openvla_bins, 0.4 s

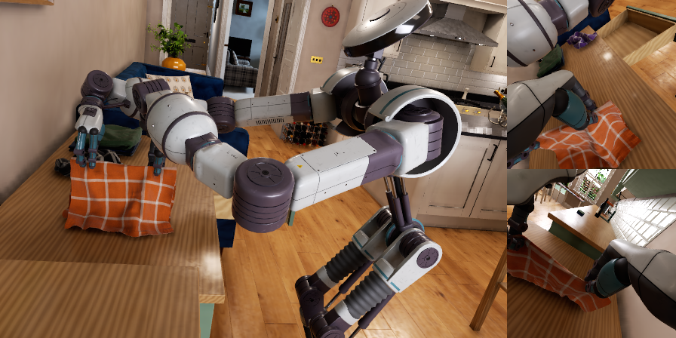R -483 -21 1103, -13 98 13, 16 15 -98, 0, tips 20 45 154, 31 61 155, 4 60 154. L -292 -2 1143, -12 97 22, 19 24 -95, 0, tips 21 -45 153, 31 -63 155, 4 -57 153. Base. Camera 1436, 15 -92 -35

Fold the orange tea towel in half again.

122 141 155 110 126 125 0 128 128 128 128 128 128 128 128 128 122 141 154 116 127 126 0 128 128 128 128 128 128 128 128 128 128 128 128
